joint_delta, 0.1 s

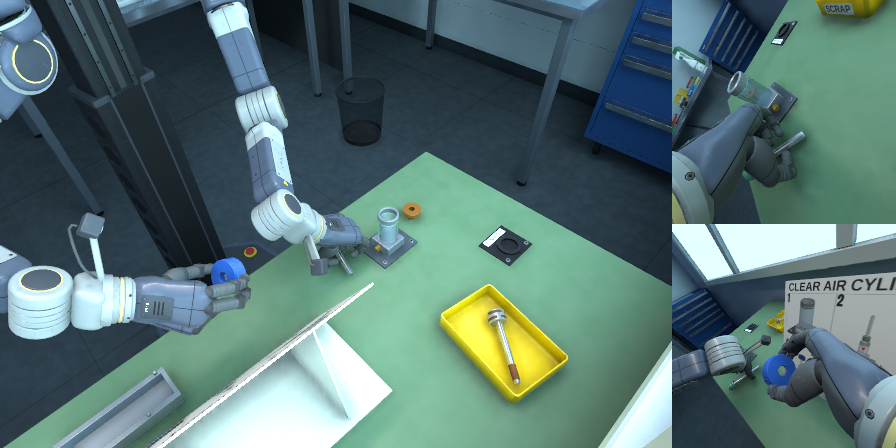R joints 74 75 -101 84 139 -45 -12, 506 -217 200, -15 80 -58, 98 18 0, 47, tips 17 15 124, 23 76 125, 7 76 125, -10 43 56, -22 42 51. L joints -30 46 -16 40 -24 -100 99, 529 26 6, -12 7 -99, -44 -90 0, 14, tips 17 -27 106, 17 -67 107, 6 -44 74, -10 -40 66, -22 -39 59. Torso joints 621. Base. Camera 925 -411 751, -46 50 -73, 78 62 -7

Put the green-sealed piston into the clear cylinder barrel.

R500500500500500500500485t503534491i499484497m500483495r500499500l501500500 L498501501487501511506501t500500500i500501500m500500500r500500500l500500500 B500500500
